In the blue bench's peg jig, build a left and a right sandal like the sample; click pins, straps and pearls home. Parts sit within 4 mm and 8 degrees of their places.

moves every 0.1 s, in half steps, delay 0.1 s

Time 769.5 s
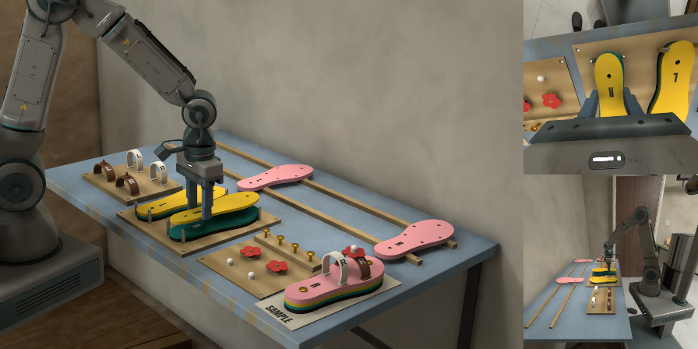C521 R472664614500600500438500578045e404549610

R498524499
R500526500
R500522500
R500514500
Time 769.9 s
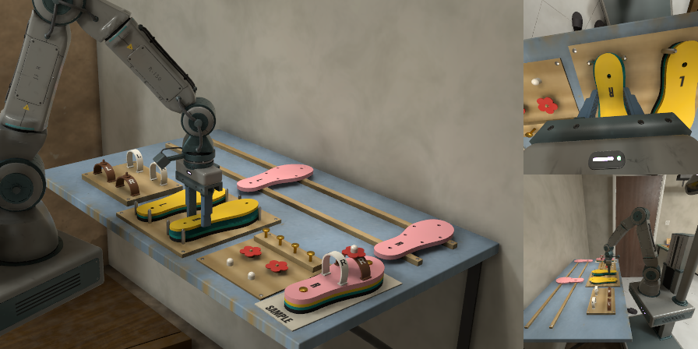C521 R471669614500600499438501578045e407550611

R500506500500500500520
hold
hold
hold
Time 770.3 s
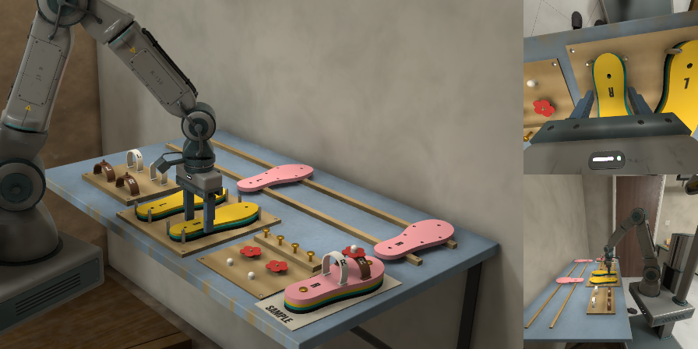C521 R471671614500600499438501578064e408551611

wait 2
R501488503
R504476508500500500506
R517472536
R532476568500498500500
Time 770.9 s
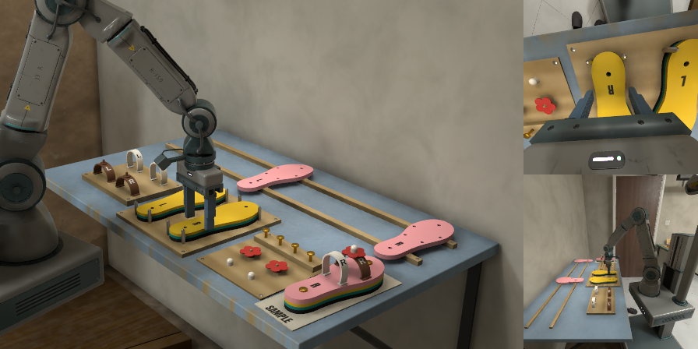C521 R472668615500600499438501578066e407550611

R541484590500496500500
R545488598
R546492600502496501500
R547494603502496501500
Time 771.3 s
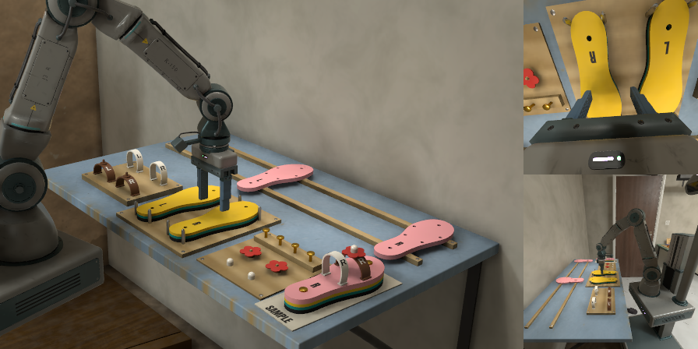C521 R480664632500600499436501577071e411552617

R546494602500496500500
R546494602501496498500e544530538
R546496600503496499500e544534538
R549498599503496499500
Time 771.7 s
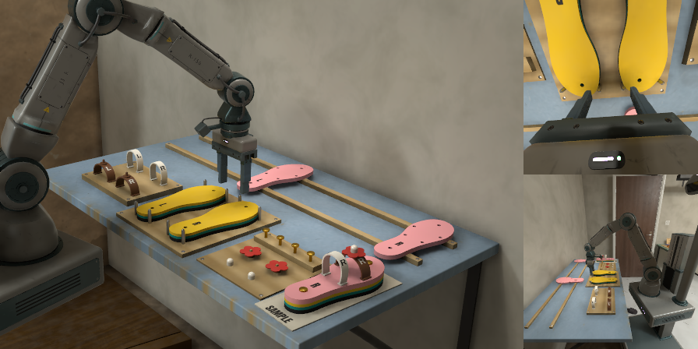C521 R489663651499600499434501575071e420558626

R546500600500496500500
R544502595500496500500
R537506578
R527508562503498499500
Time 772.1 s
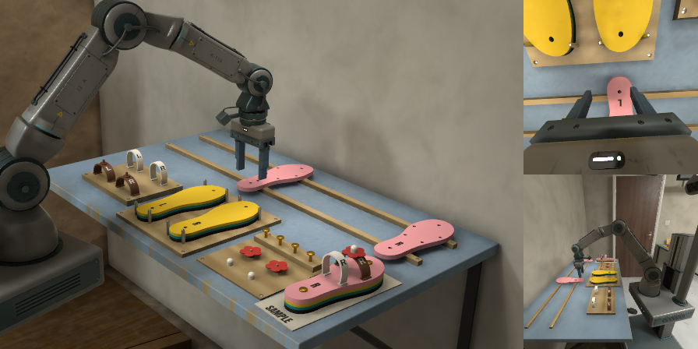C521 R499663672499600499432500573071e430568636

R517508542
R511508525
R505506510
hold
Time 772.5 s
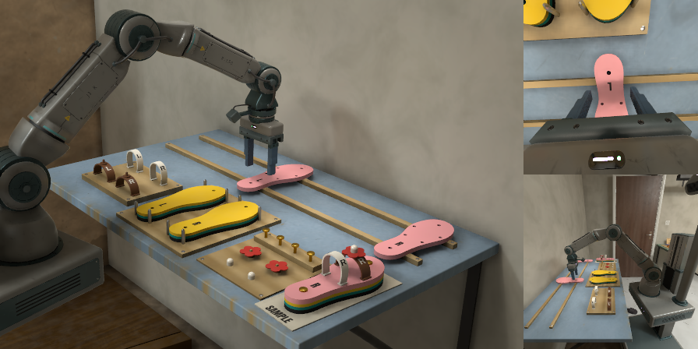C521 R504665684500600500431500573071e434574642

R500502500
hold
hold
hold
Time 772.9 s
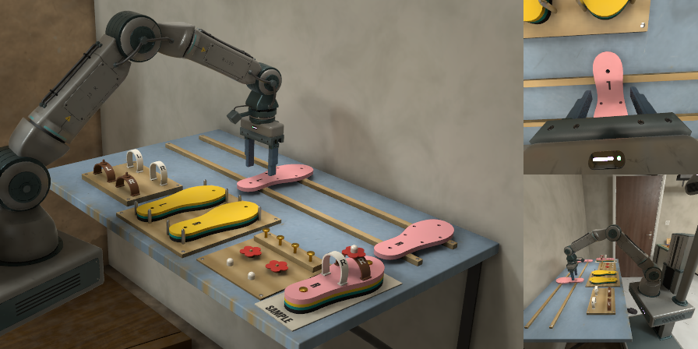C521 R505665685500600500431500573071e435574642

hold
R501504498
R501512498
R501526498
R503534499498498499500
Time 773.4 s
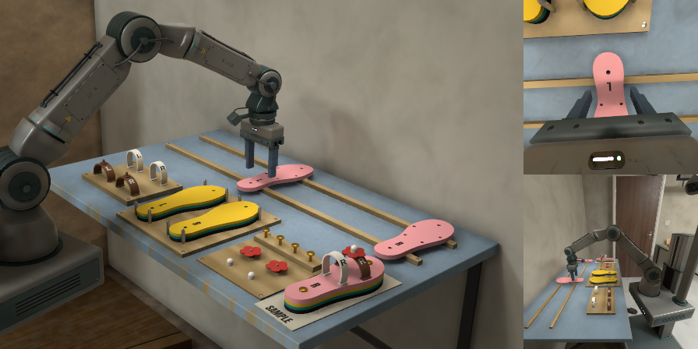C521 R505667685500600500431500573071e435574642

R501532498
R500524500500500500500
R500514500
hold
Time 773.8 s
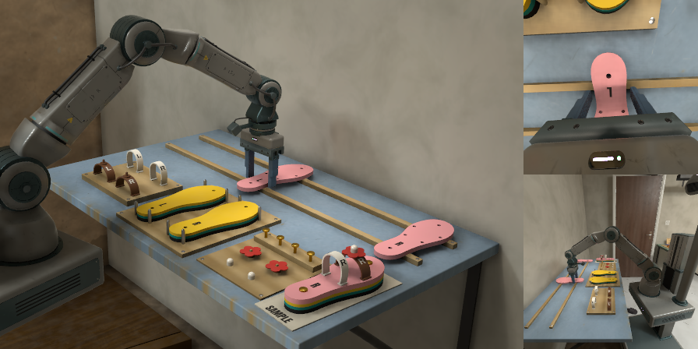C521 R505673684500600499431501572071e437577643

R500502500
R500500500500500500471
hold
hold
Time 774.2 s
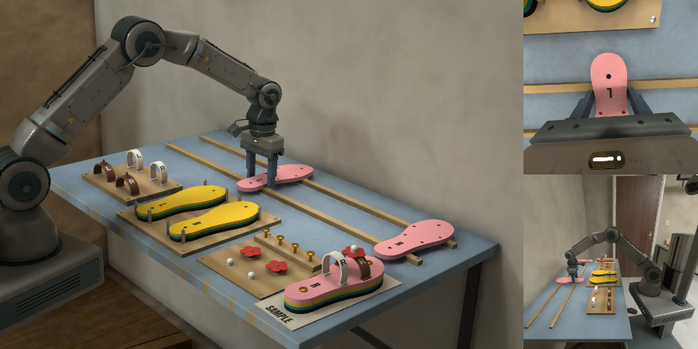C521 R505674684500600499431500572056e437577643

hold
R500498500
R498488499
R495476496
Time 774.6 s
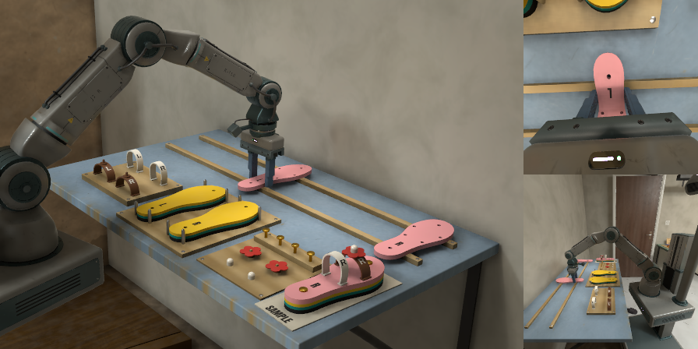C521 R505673684500600499431500572047e437577643

R475466479
R454462461
R435466444
R425476436
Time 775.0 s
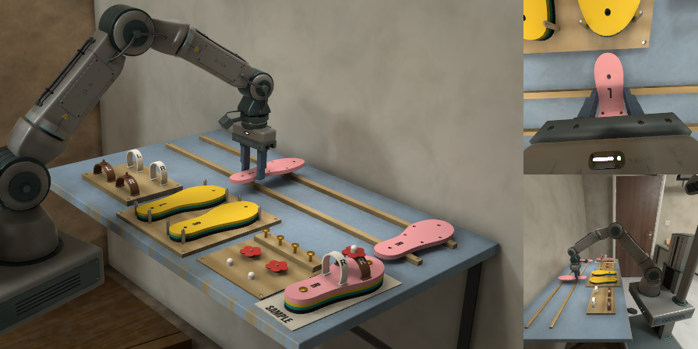C521 R498666679500600500431500572045e432570640

R419484432
R419486432
R420490431
R418492430
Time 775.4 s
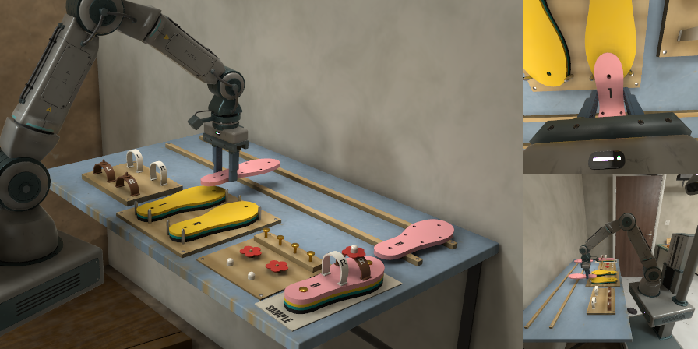C521 R481663665500600500431500572045e418558629

R418492432
R419492432
R423496434
R426498437
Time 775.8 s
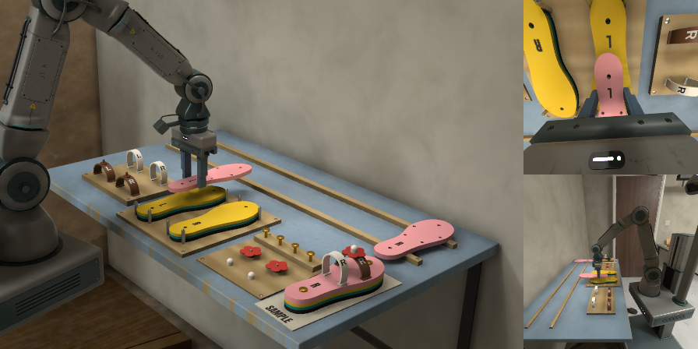C521 R466662652500600500431500572045e403550619

R440502448
R454504461
R470508475
R484508486
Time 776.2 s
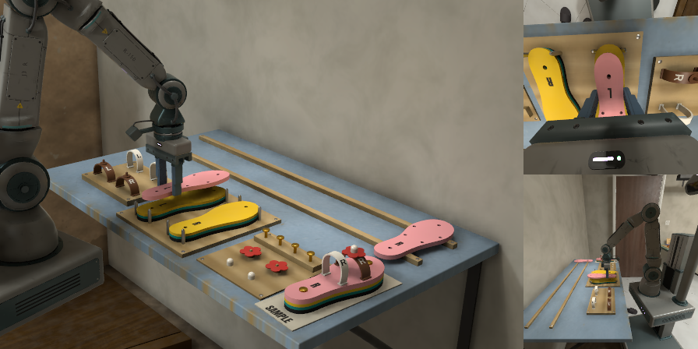C521 R452662640500600500431500572045e392547611

R492506493
hold
hold
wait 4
R500504500
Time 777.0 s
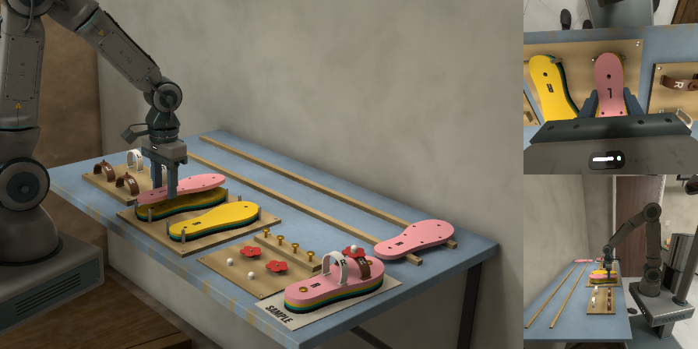C521 R450663639500600500431500572045e390547610

R500510500
R500516500
R499520502500498500500
R499520502
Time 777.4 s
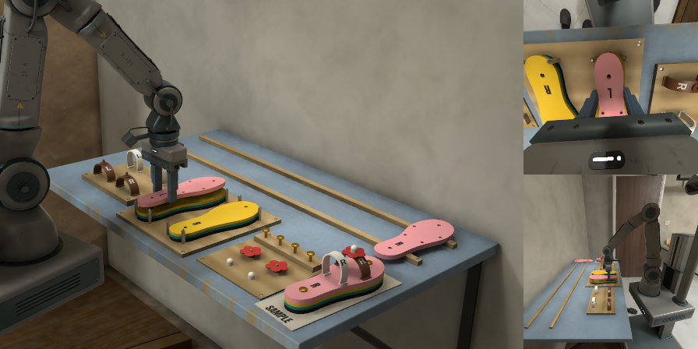C521 R450666639500600500431500572045e392547611

R500518500
hold
R500504500500500500520
hold
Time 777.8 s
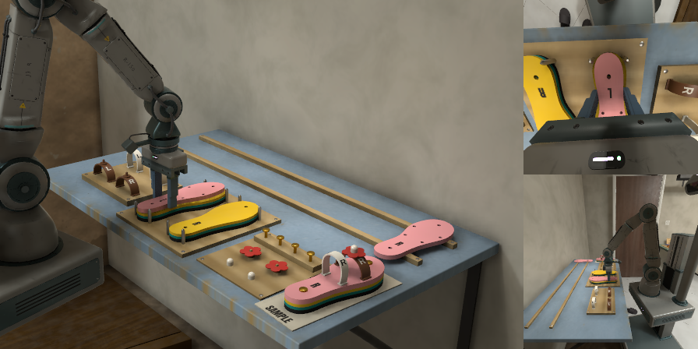C521 R450669639499600499430500572045e394547613

hold
hold
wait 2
R501486498
R508472496500500500508
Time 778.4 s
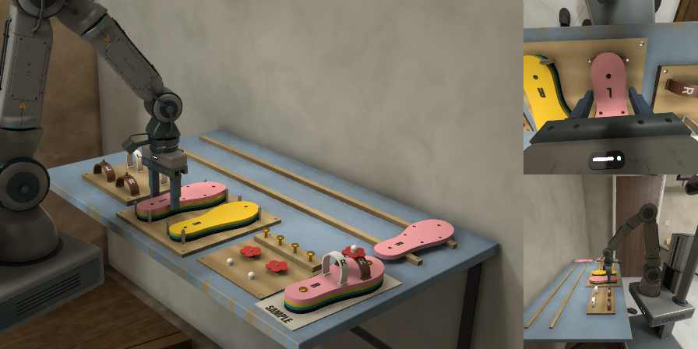C521 R450669639499600499430500572065e395547613

R538468488501502498500
R574476476503502497500
R598486466506502496500
R608490463507502492500
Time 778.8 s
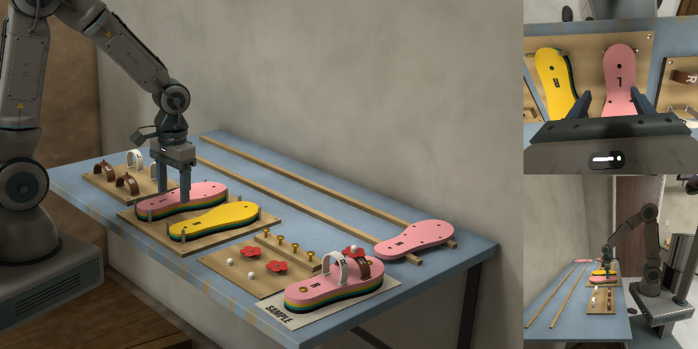C521 R455664637500600500431500572073e395547612

R612494464508502490500
R612496464508502490500
R612498462508502488500
R612500464508502488500
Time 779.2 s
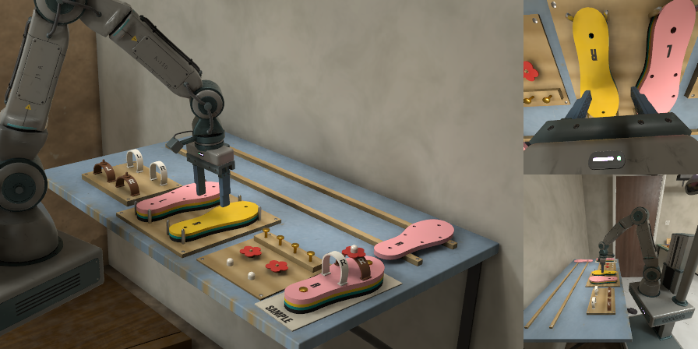C521 R481662628507600506432500573073e407551613

R612500464510502489500
R612500464510502489500
R612498464510504489500
R611498466510504489500
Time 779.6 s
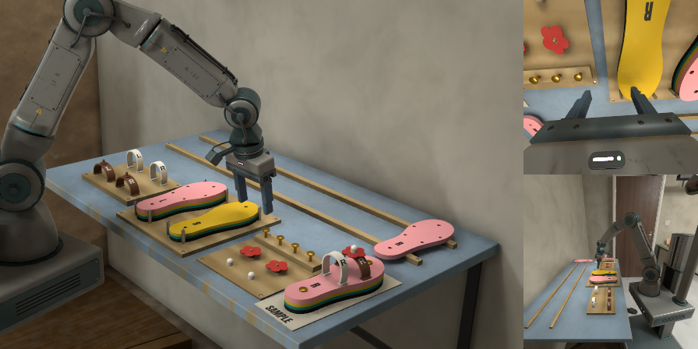C521 R505662620514598512433500574073e422557612

R611498466508502488500
R612498464508502488500
R612498464510502489500
R612498464510502489500
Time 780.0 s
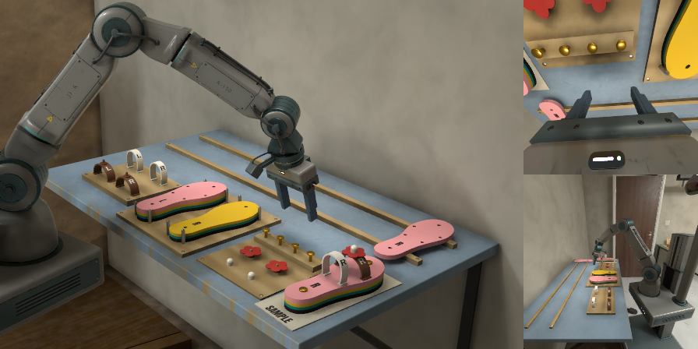C521 R528661612522596518434501575073e437566607

R612498464510502489500
R611500466510504489500
R610502463510504489500
R606504467508502490500
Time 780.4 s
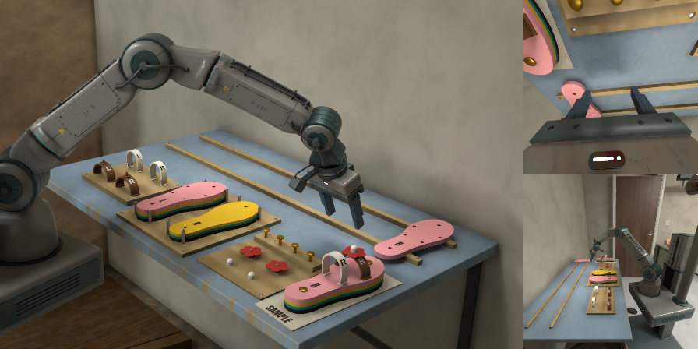C521 R549661605528593524435500576073e452580600

R590506471506502494500
R571508478504502495500
R548508484
R530510491
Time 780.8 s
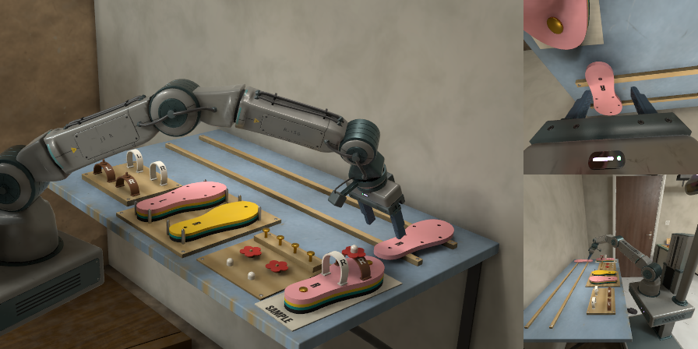C521 R569663598533590528436499577073e464601594

R516508497
hold
hold
R500500500
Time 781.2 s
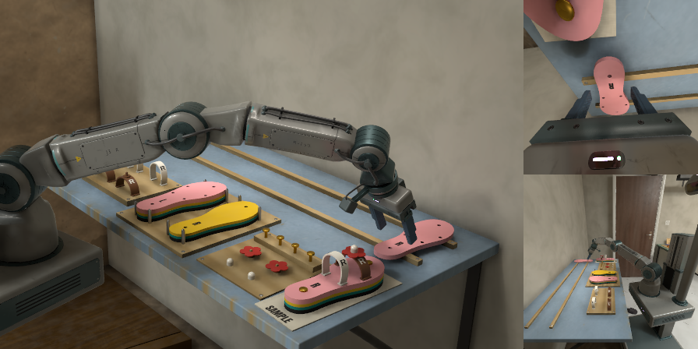C521 R575664597535589528437500577073e468609593

hold
hold
hold
R500504500
R500512500
